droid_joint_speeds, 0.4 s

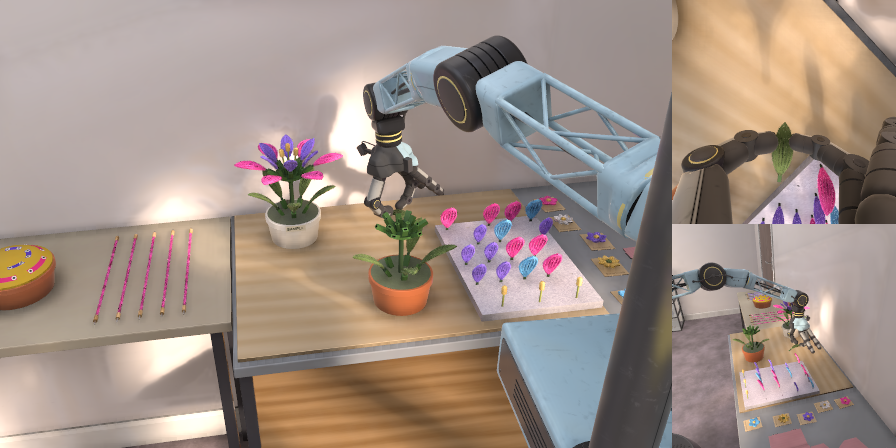R joints -22 78 -17 41 15 65 66, 940 233 71, -3 -8 -100, 57 -82 5, 13, tips 0 -20 159, 30 124 158, 0 16 162, -30 124 157. Torso joints 597. Camera -433 467 864, 86 -6 -51, -9 -100 -3

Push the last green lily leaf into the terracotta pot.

[0.00, -0.01, 0.00, 0.00, 0.00, 0.00, 0.00, 0.94, 0.000, -0.004, -0.001, 0.000, -0.008, 0.008, 0.000, 0.004, -0.002, 0.000, -0.010, 0.008, 0.000]
